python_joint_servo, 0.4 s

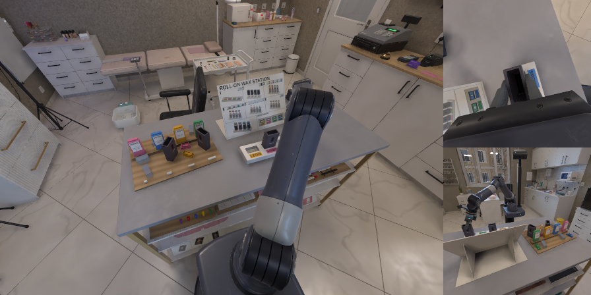R joints 40 57 46 -24 60 58, 526 -498 1029, 1 -47 -88, -100 -1 0, 36. Torso joints 551. Base. Head -18 48. Camera 17 127 1575, 64 -21 -74, -32 -95 0
arm.servo_j([0.703, 0.988, 0.808, -0.419, 1.051, 1.017])
arm.gripper.move(0.036)
torso.move(0.551)
base.move(0.000, 0.000, 0.000)
head.move(-0.322, 0.831)

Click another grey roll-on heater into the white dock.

arm.servo_j([0.705, 0.986, 0.837, -0.433, 1.017, 1.034])
arm.gripper.move(0.000)
